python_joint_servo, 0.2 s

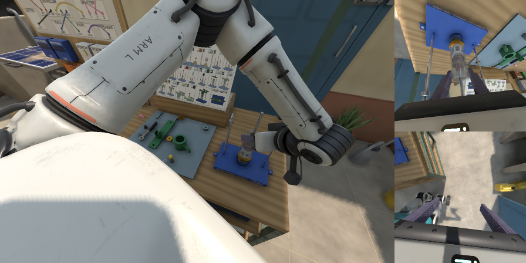R joints 147 73 -113 108 -64 115 -142, 337 -381 367, 0 0 -100, 0 -100 0, 128. L joints 117 3 -129 100 84 -86 -37, 509 154 175, 43 56 -71, -79 61 1, 52. Torso joints 359. Base. Head 45 46. Camera 128 57 550, 50 49 -71, 70 -71 0
right.servo_j([2.564, 1.276, -1.965, 1.894, -1.113, 2.011, -2.476])
right.gripper.move(0.128)
left.servo_j([2.048, 0.053, -2.251, 1.751, 1.472, -1.505, -0.652])
left.gripper.move(0.052)
torso.move(0.359)
base.move(0.000, 0.000, 0.000)
head.move(0.780, 0.794)

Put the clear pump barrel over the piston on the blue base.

left.servo_j([2.028, 0.048, -2.260, 1.747, 1.458, -1.497, -0.640])
left.gripper.move(0.041)
